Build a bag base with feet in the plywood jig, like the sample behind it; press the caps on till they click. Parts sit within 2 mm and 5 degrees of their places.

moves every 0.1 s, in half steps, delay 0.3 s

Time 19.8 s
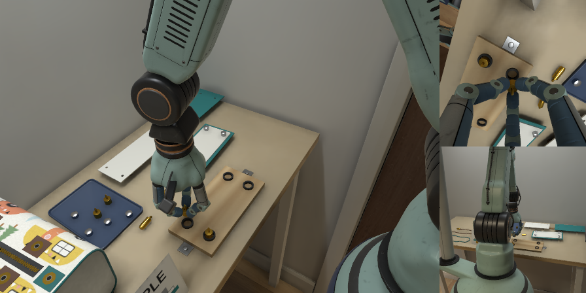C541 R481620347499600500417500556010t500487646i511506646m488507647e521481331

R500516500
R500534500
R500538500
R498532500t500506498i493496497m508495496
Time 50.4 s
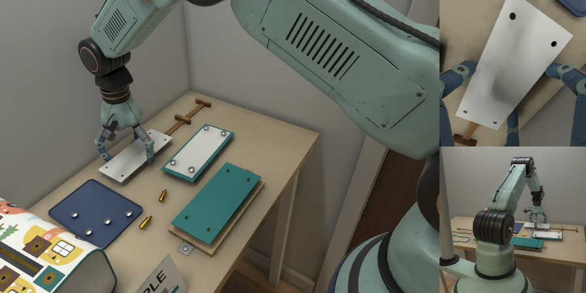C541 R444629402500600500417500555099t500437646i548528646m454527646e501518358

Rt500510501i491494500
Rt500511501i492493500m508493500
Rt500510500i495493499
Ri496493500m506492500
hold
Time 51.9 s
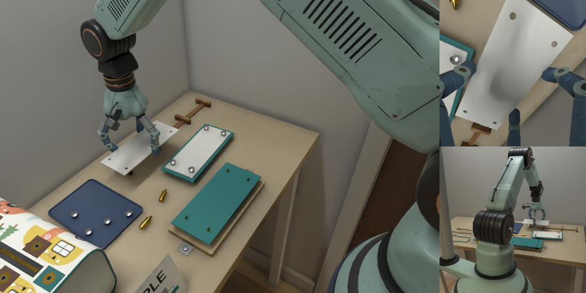C541 R453618394499600500417499556090t500439646i541527646m459527646e508503352

R578498437
R576500437
R575500439m504493500
R577500439
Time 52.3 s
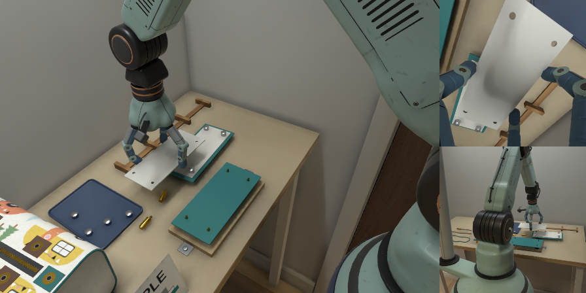C541 R472617379499600501417499556090t500439646i541527646m459527646e517490345

R577504439
R571508444
R550516459
R531522476i497492500m503492500
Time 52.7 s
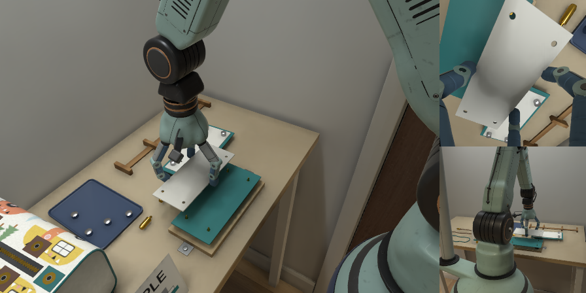C541 R488618366499600500417499556090t500439646i541527646m459527647e525482339

R513516489
hold
hold
hold
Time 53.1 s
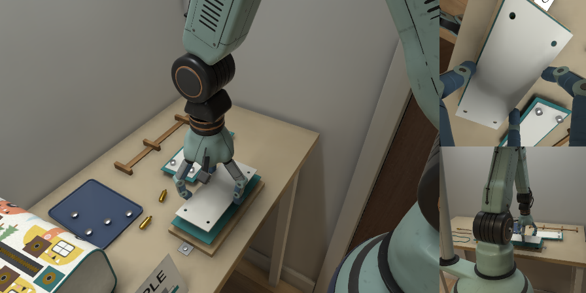C541 R494621361500600500417500556090t500439646i541526646m459526647e526481338

R498508502
R496514502
R496516502
R498514502
hold
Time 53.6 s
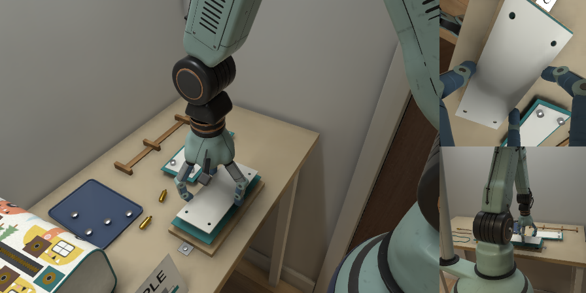C541 R494622361500600500417500556090t500439646i541526647m459526647e525482339

Ri498492499m502493499
hold
hold
Ri497494500m503495500
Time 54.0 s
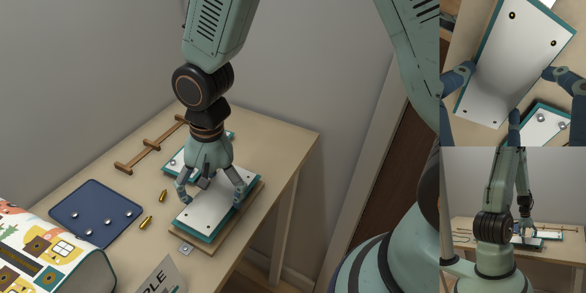C541 R493624362500600500417500556090t500439646i541526647m459526647e524483340

Rt500505502i502497502m498497502
Rt500499503i512503503m487504503
Rt500487502i519508502m480508502
Rt500481499i527514499m472514499
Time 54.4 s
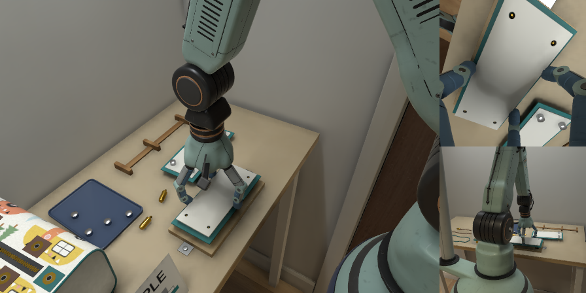C541 R493624362500600500417499556091t500438647i542526647m459527647e524483340

Rt500485499
hold
Rt500497500i504503499
Rt500497499
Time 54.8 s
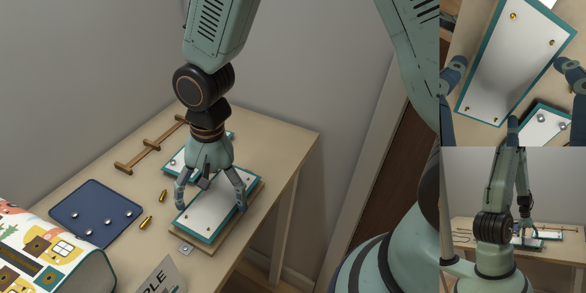C541 R493625362500600500417500556142t500420647i568539647m431540647e524483340

R500496500
R498480500t500500499
R492462498500494500500t500506500i495497500m504497500
R472466496500482500500t500513500i490494500m510494500
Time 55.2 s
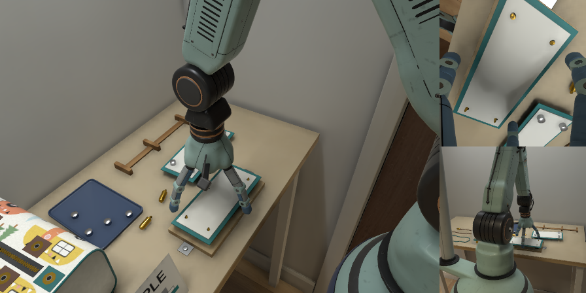C541 R493624362500600500417500556142t500417647i571541647m430541647e524483340

R450482495500470500500t500512500
R438494496500464500500t500509500i491495499m509495499
R438498494500462500500t500506500i491495500m509495500
R438498494500462500500t500505500i491494500m509495500
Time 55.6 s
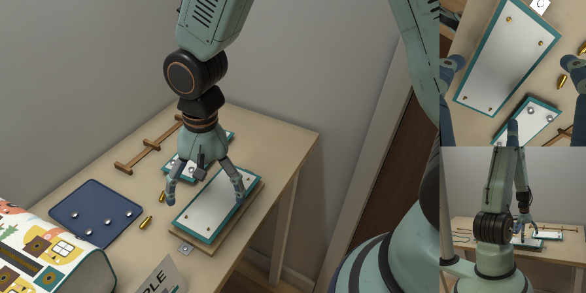C541 R486618361500600500409500542124t500430647i561536647m439535647e525481337

R438500494500462500500t500505500i490494500m510494500
R438500494500462500500t500506500i491494500m509495500
R438500494498464502500t500507500i490494500m510495500
R438500496498464502500t500508500i490494500m510494500
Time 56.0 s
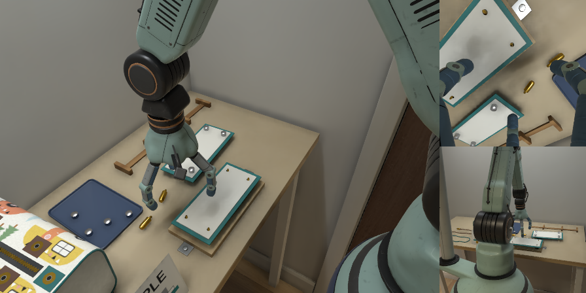C541 R472618360501600500401501514102t500437647i550529647m451528647e519485336

R440502496500464500500t500508499i490494496m510494496
R438500494500464500500t500509500i490494492m510494492
R438500494500462502500t500509500i489494487m511494487
R438500494500462502500t500511496i490494490m510494490
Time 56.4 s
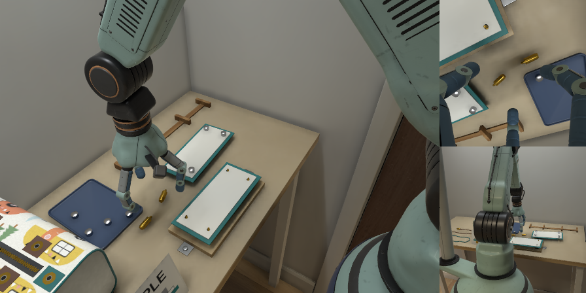C541 R458618358501600500401501487077t500447646i537521645m463521645e512489336

R438500494500462500500t500512492i490495494m509495494
R436500494500462500500t500512489i491495498m509495498
R438502494500464502500t500513490i494497499m506497499
R438504496500464502500i495497499m505497499
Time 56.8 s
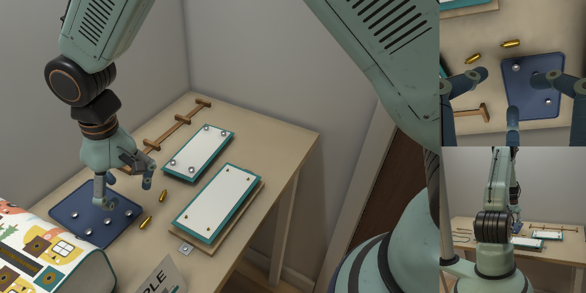C541 R446617357501600500407501462051t500459643i526515634m474515634e505495335

R438508496500466502500t500507497i496497500m505497500
R436516494500476500500t500505499
R438524494500490500500t500505500i498499500
R456534495t500504500
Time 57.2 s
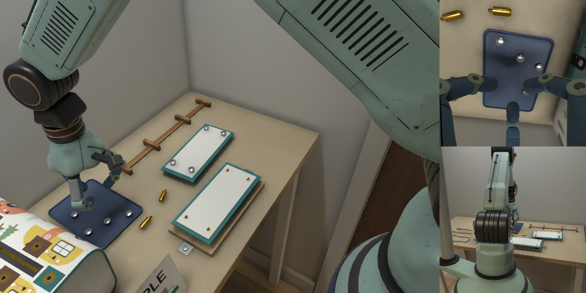C541 R431619356500600500422500437030t500473633i518510633m482511633e498503334

R478538497500500502500i498499499m502499499
R494526500t500504498i494497497m505497497
Rt500502499i498499499m502499499
Rt500504498i495497497m504497497
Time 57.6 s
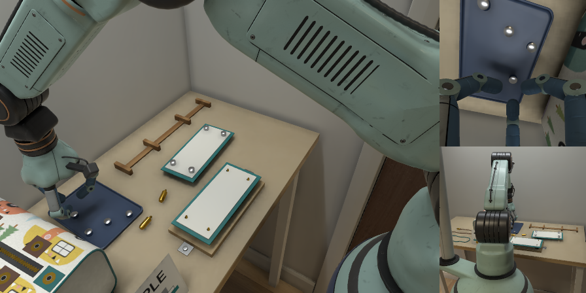C541 R423626355501600500424501435024t500478633i516509632m484509633e491513334

Rt500501501i503502501m497502501
R500502500
R500518502i504502502
R500532502
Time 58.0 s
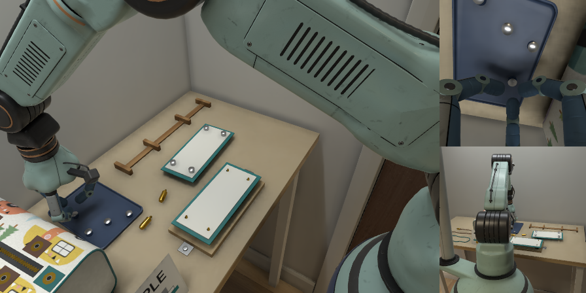C541 R423626355500600500424500435016t500481631i513508630m487507631e490513334

R500538502
R500534500
R500520500
hold
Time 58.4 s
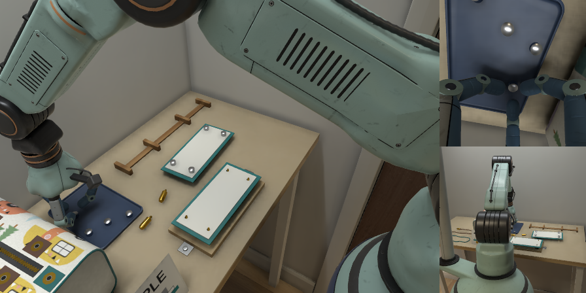C541 R423633355500600500424500435022t500481633i517509632m484510632e489517335

Rt500505500i496498500m504498500
hold
Rt500505500
Rt500504500i496498500m504497500
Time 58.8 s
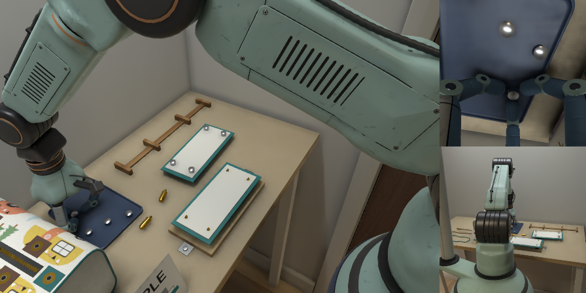C541 R423634355500600500424500435019t500483632i515509632m485509632e488518335

Rt500504500i496498500
Rt500504500m504497500
Rt500500499i498499499m501499499
Rt500502497i496498496m504497496
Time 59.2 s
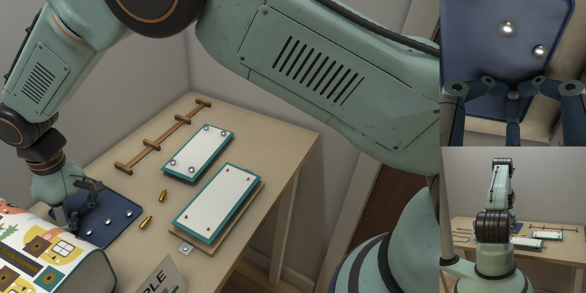C541 R423634355500600500424500435011t500487633i512507633m488507633e488518335

Ri495497496m505497496
hold
Ri496498498m504498498
Rt500502499
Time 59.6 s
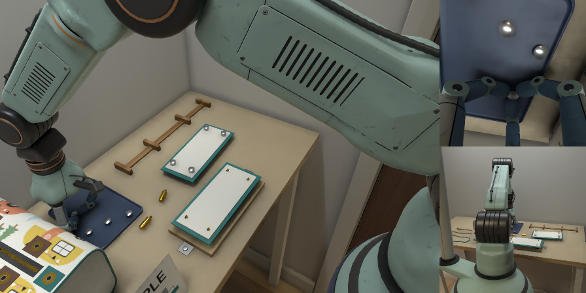C541 R423634355500600500424500435010t500487631i512507631m489507631e488518335

hold
R500498500
R500478500
R502456500500504500500
R512442497500518500500
R524440497500532500500
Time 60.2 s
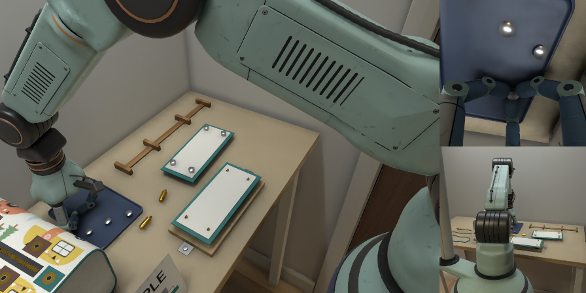C541 R423633355500600500424500435010t500487631i512507632m489507632e489517335

R540450496500536500500
R556462493500538500500
R564476490500538498500
R568486490500538498500
